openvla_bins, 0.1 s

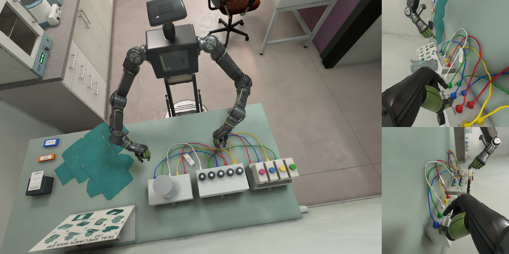R -279 201 1092, 20 90 39, 97 -23 2, 13, tips 15 27 124, 15 67 125, 6 43 74, -10 41 66, -21 39 59. L 174 110 1040, 16 90 40, 99 -16 -3, 13, tips 15 -27 125, 15 -67 125, 6 -43 74, -10 -40 66, -22 -39 60. Base. Camera 1175, -7 -42 -91

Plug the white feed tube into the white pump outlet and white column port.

112 126 129 128 127 128 36 128 128 128 128 128 128 128 128 128 128 128 128 128 128 128 143 121 129 128 128 128 35 128 128 128 128 128 128 128 128 128 128 128 128 128 128 128 128 128 128
